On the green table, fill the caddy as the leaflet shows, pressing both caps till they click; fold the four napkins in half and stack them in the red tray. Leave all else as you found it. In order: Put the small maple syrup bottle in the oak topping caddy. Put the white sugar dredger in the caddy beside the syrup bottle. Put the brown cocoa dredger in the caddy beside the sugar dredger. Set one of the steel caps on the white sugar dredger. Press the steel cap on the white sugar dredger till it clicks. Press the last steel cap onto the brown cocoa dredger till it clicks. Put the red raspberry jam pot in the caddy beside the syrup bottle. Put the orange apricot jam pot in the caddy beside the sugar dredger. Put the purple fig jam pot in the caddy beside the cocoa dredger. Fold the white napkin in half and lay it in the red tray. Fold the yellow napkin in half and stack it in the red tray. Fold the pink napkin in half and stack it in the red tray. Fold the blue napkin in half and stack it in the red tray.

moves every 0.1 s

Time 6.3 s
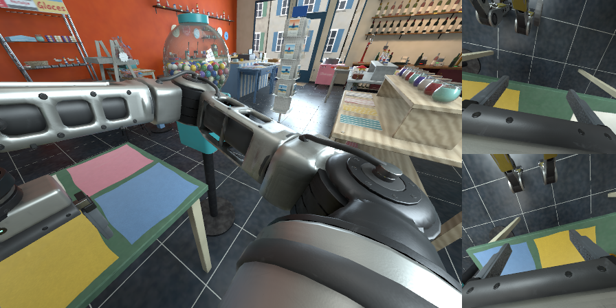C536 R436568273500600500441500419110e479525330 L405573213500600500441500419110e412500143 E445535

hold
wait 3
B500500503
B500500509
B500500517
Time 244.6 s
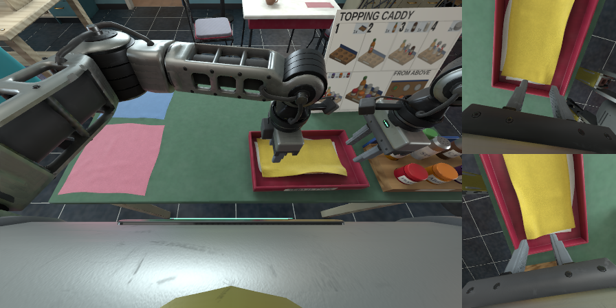C563 R580592300493600500500500600050e627530241 L527593300507600500500500400050e452540309 E500562

R500485511 L500484511
R501490508 L500488508
R501494504 L500494504
R500498501
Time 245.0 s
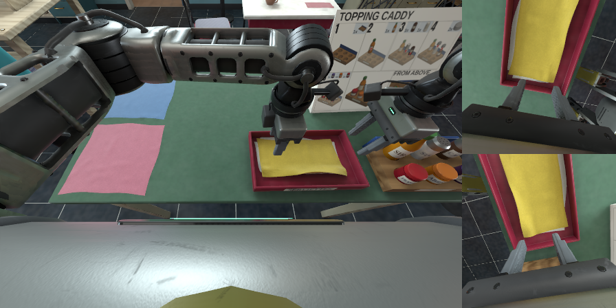C563 R580588303493600500500500600050e626531244 L527588303507600499500499400050e451537310 E500562

R500500500
hold
B500500501
B500500508
B500500521
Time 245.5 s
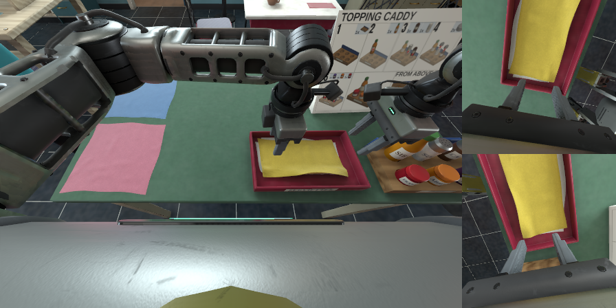C563 R580588303493600500500500600050e626531244 L527588303507600499500499400050e452537310 E500562

R499500500 B500500536
R499500501 B500500550
R499500501 L499500501 B500500560
L499500501500499500500 B500500567
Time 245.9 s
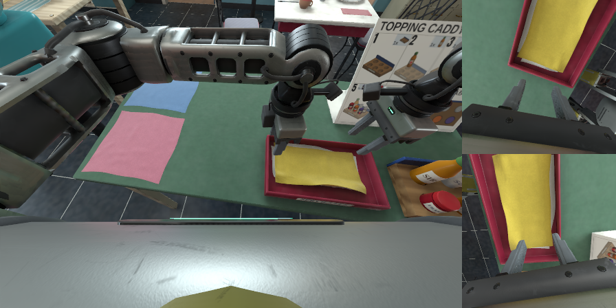C563 R580588303493600500500500600050e627532241 L527589303507600499500499400050e453537311 E500562

B500500571
B500500572
B500500569
B500500563
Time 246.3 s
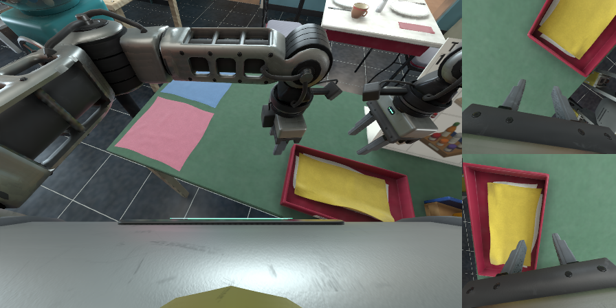C563 R580588303493600500500500600050e626532245 L527588303507600499501499400050e451537310 E500562

B500500553
B500500541
B500500527
L501500499 B500500512
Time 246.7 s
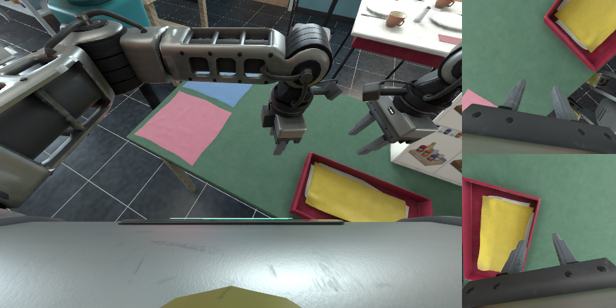C563 R580588303493600500500500600050e626532245 L527588303507600499501499400050e451537310 E500562

R501500499
hold
hold
L500500500500501500500
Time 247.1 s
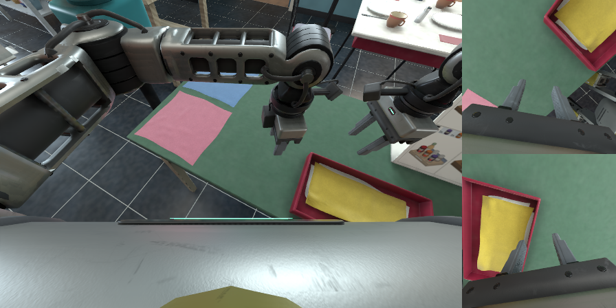C563 R580588303493600500500500600050e626531245 L527589303507600499501499400050e451537310 E500562

hold
hold
R495500502 L495500503
R489501503500501500500 L489501506500501500500
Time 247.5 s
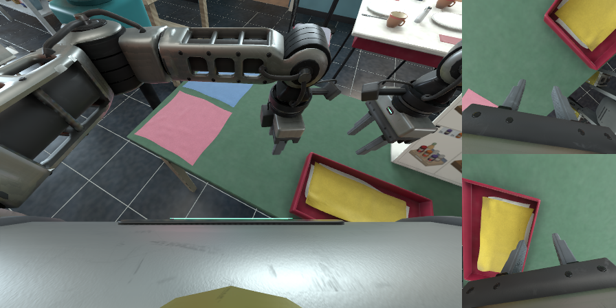C563 R579589304493600500500500600050e626532245 L525589304507600499500499400050e450537310 E500562

R482502505500502500500 L483502510500502500500
R477502507500503500500 L479503513500503500500
R470503509500504500500 L473503517500504500500
R465503510500505500500 L468503519500505500500
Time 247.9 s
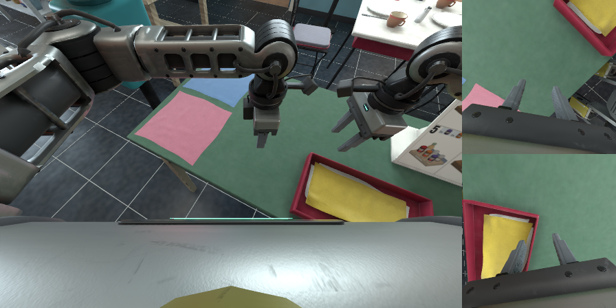C563 R568590307493600500505500600050e624539254 L515590310507600499494500400050e441537311 E500562

R463503511500505500500 L466503520500505500500
R463503511500506500500 L466504520500505500500
R463504511500506500500 L466504521500506500500
R463504511500506500500 L465503521500507500500
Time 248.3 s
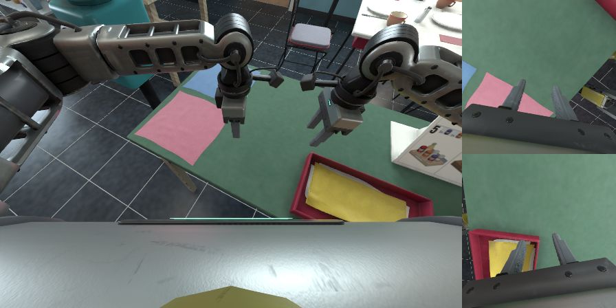C563 R552591312493600500514501599050e615548269 L501591319507600499486500401050e427537309 E500562

R464503511500506500500 L466503520500507500500
R464503511501507500500 L466504520500506500500
R463504511501507500500 L466504521500506501500
R463504510500507500500 L466503521500507501500
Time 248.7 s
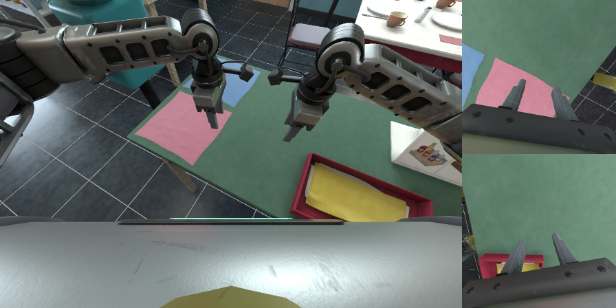C563 R536593317493600502524500597050e604555282 L486593328507600498476499403050e415537306 E500562

R464503510500507500500 L466503521500507500500
R463503511500507500500e471500524 L466503520500507500500
R463503511500506500500e472494524 L466504520500507500500
R464503511501506500500e470497521 L466504521501506500500
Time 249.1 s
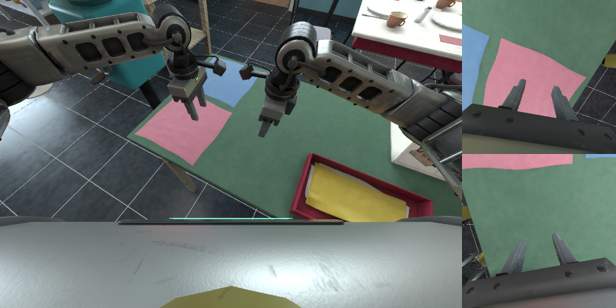C563 R522594321494600502533500594050e591555293 L473594336507600497467499406050e407537302 E500562

R464504511501506500500e468502517 L466503521501506500500
R463503511500506501500 L466503521500506500500
R463503510500506501500 L466504520500506500500
R463503511500505500500 L466504520500505500500
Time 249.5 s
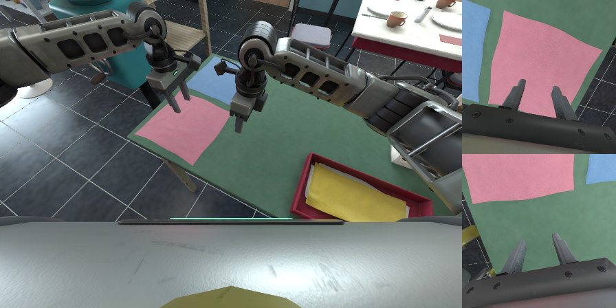C563 R504596326494600503542500591050e576556300 L456596346507600497458500409050e401537299 E500562

R463504511500505500500 L466503521500505500500
R464505511501504500500 L466504521500504500500
R465508510501503500500 L467508520501503501500
R467513509 L469512518
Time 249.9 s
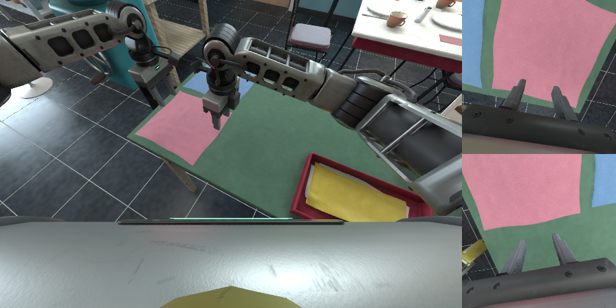C563 R490598330494600503547500588050e560556304 L444598354507600497453500412050e399537297 E500562

R474519508 L475518515
R481523506 L482523511500500500500
R488524503 L489525507
R493522501 L493523504
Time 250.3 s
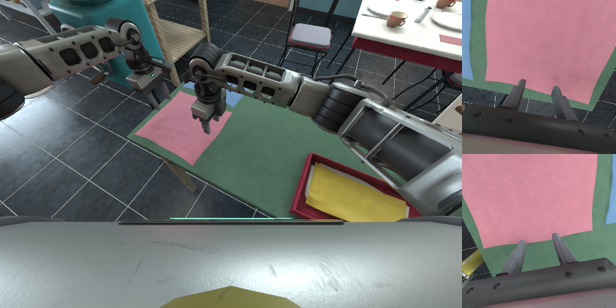C563 R481608333494600503547500588050e551558303 L435608360506600496453500412050e400541297 E500562

R498519501 L497520502
R499516501 L499516501
R499512500 L500512500
R500509499 L500509500
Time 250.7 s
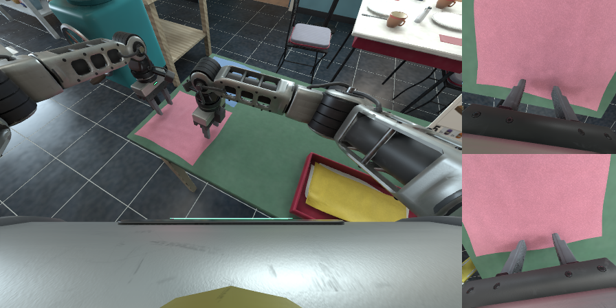C563 R481615333494600503547500588050e550560302 L434615360506600497453500412050e402544298 E500562

hold
hold
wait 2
R500500501
L500501501
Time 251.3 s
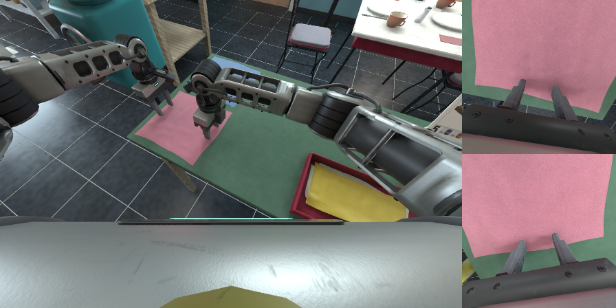C563 R481615333494600503547500588050e550561302 L434615360506600497453500412050e402544298 E500562

R499501502 L501502501
R499502502 L501502501
hold
hold
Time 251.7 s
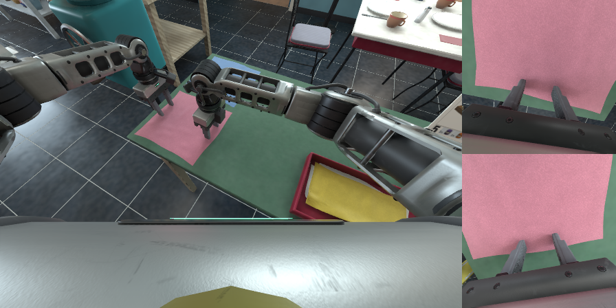C563 R480616334494600503547500588050e549561302 L435616361506600497453500412050e403545298 E500562

hold
L500501500
R500502500 L500502500
R500503500 L500503500
R499503500 L500504500
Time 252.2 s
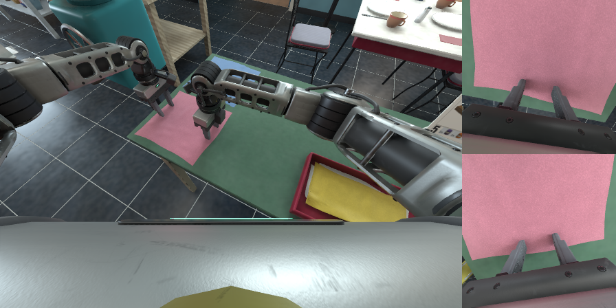C563 R480617334494600503547500588050e549561302 L435617361506600497453500412050e403545298 E500562

R499503500 L500504500
R500504500 L500505500
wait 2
L500504500
hold
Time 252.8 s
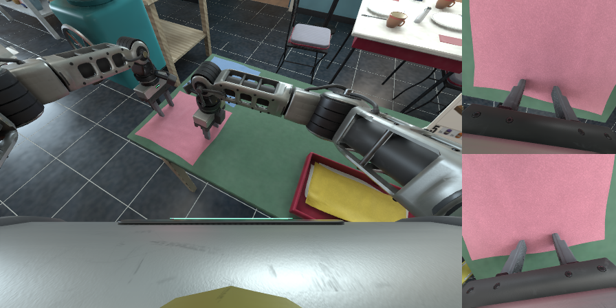C563 R480617334494600503547500588050e549561302 L435617361506600497453500412050e403545298 E500562

R500503500500500500490 L500504500500500500490
hold
hold
L500503500
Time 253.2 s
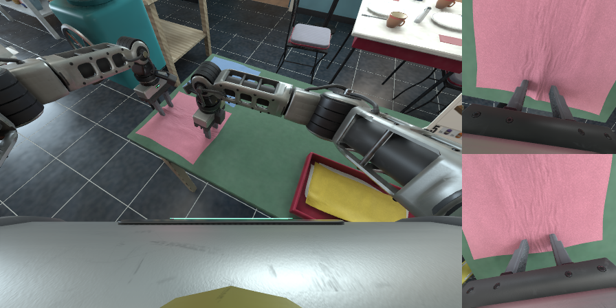C563 R480617334494600503547500588040e549561302 L435617361506600497453500412041e403545298 E500562

R500504500500500500490 L500503500499500499490
R500504500500500500490
R500503501 L500504499500500500500
hold
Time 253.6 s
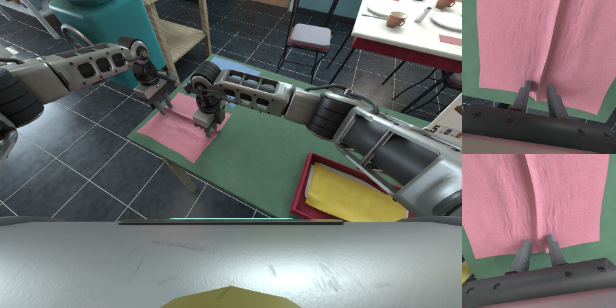C563 R480617334494600503547500588031e549561302 L435617361506600497453500412031e403545298 E500562

R500503501500500500490 L500504499500500500490
R500503501500500500490 L500504500499500500490
hold
hold
